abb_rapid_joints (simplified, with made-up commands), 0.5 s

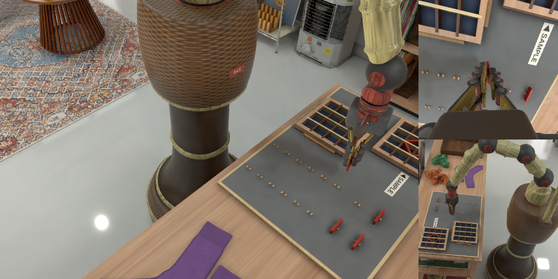R joints -4 45 25 85 -1 24 -104, 630 41 81, 1 -1 -100, 94 33 1, 5. Torso joints 394. Base. Camera 918 -680 843, -55 44 -71, 63 78 0
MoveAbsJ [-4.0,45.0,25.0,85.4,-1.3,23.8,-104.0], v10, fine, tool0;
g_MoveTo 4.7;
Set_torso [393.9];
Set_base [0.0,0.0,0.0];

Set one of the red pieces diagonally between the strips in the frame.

MoveAbsJ [-11.1,38.2,30.1,95.3,-0.3,16.1,-118.0], v300, fine, tool0;
g_MoveTo 0.1;
